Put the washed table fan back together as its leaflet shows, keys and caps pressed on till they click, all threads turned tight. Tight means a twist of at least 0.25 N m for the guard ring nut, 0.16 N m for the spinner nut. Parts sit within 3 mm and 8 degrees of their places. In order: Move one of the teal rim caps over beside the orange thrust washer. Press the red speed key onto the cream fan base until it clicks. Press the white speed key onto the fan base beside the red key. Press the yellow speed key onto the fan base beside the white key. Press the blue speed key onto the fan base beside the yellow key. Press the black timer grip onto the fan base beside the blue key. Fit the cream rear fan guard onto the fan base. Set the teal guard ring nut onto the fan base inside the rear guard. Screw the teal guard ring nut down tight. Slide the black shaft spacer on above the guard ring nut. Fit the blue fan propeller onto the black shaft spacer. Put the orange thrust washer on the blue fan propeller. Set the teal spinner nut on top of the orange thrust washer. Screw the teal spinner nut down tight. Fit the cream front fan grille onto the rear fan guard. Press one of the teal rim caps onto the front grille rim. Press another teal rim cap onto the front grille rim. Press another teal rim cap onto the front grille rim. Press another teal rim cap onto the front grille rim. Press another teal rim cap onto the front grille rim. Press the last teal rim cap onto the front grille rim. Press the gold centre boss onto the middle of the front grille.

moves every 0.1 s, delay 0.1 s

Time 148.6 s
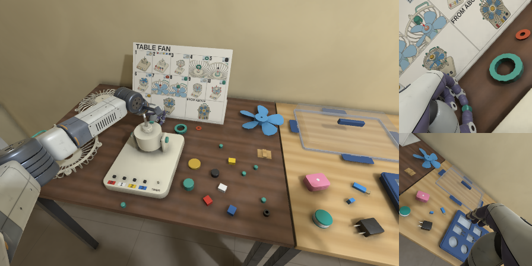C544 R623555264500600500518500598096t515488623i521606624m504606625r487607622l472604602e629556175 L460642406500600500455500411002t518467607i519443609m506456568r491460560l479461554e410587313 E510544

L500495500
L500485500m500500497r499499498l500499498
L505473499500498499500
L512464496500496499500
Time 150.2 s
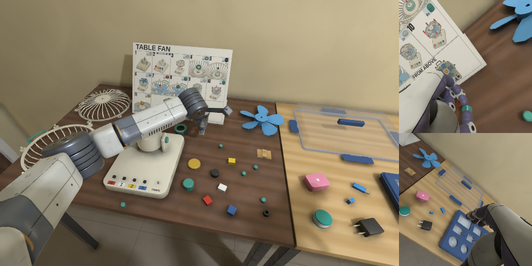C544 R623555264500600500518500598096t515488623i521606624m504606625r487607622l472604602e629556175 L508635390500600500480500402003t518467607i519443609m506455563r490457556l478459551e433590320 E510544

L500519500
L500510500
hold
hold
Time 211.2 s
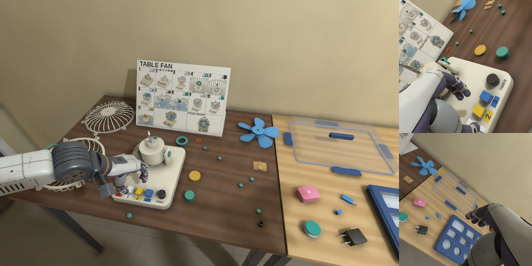C544 R623555264500600500518500598096t515488623i521606624m504606625r487607622l472604602e629556175 L449637332497600498432497427043t515481624i523424625m506422625r490459566l478461559e368565272 E510544

L444496512498502502500t500498500i500503500m500505500
L447495521498503502500m500501500
L451495529497503502500t501488498i500506499m500506499r500500498l501500499
L458495539497503502500t500495499i500503499m500502499r499500500l501500500
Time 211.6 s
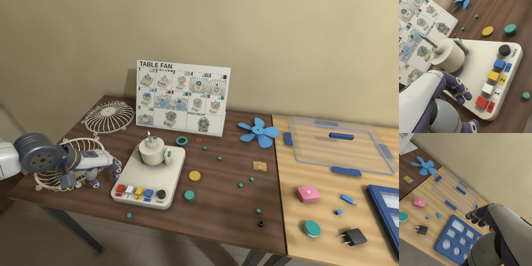C544 R623555264500600500518500598096t515488623i521606624m504606625r487607622l472604602e629556175 L425636338494600495430493429032t515477624i523430625m506429625r490459566l478461559e365557263 E510544

L466496545497502502500t501488497i500506499m500507498r500500498l500500498
L474496550498502502500t499505501i500497501m500498501r500500501l500500501
L480495554498502502500e514519537
L483496556498503502500e519518543
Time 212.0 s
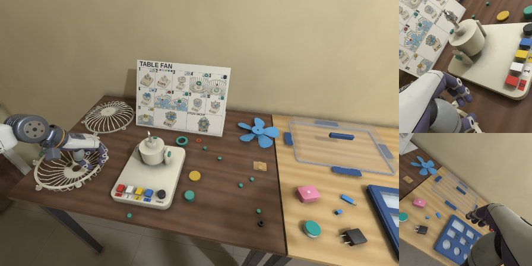C544 R623555264500600500518500598096t515488623i521606624m504606625r487607622l472604602e629556175 L413634355492599492428489432022t515470623i523433625m506433625r490460565l479461559e369564273 E510544

L486497557498503503500
L487503556498502503500
L487508554499502503500
L489516542499501502500
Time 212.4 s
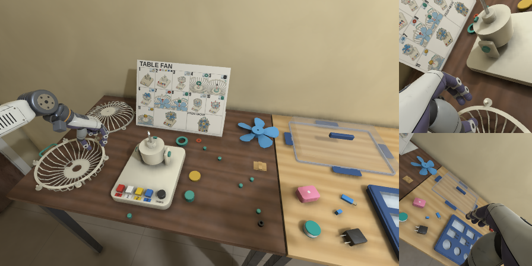C544 R623555264500600500518500598096t515488623i521606624m504606625r487607622l472604602e629556175 L408633373490599489426485434030t515475624i523431626m506430625r490459566l479461560e376569287 E510544

L494525523499501502500
L498524508
L499514501
hold
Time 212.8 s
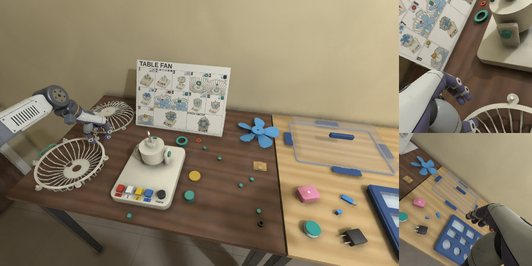C544 R623555264500600500518500598096t515488623i521606624m504606625r487607622l472604602e629556175 L406641384488598488425483436030t515475624i523431626m506430625r490459566l479461560e385575298 E510544

hold
hold
L499508499
L499514498500501500500
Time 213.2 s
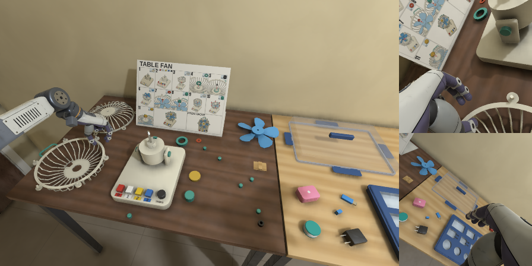C544 R623555264500600500518500598096t515488623i521606624m504606625r487607622l472604602e629556175 L405642385487598488426483436030t515475624i523431626m506430625r490459566l479461560e385575297 E510544

L499519497
L499517498
L498517498
L499515499
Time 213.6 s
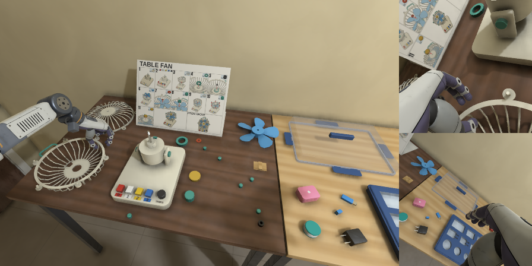C544 R623555264500600500518500598096t515488623i521606624m504606625r487607622l472604602e629556175 L405648384487598488425483436030t515475624i523431626m506430625r490459566l479461560e386578298 E510544

L499511500
hold
hold
Lt500495500i500505500m500505500
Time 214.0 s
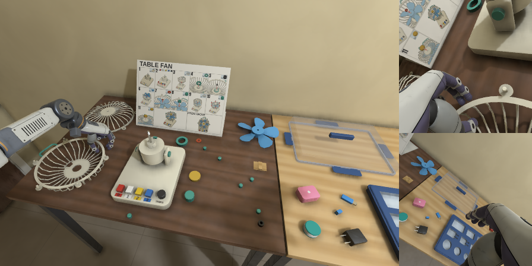C544 R623555264500600500518500598096t515488623i521606624m504606625r487607622l472604602e629556175 L404652384487598488425483436030t515475624i523431626m506430625r490459566l479461560e387579298 E510544

hold
Lt500495500i500506500m500505500
Lt500496500i500506500m500505500
Lt500496500i500506500m500505500
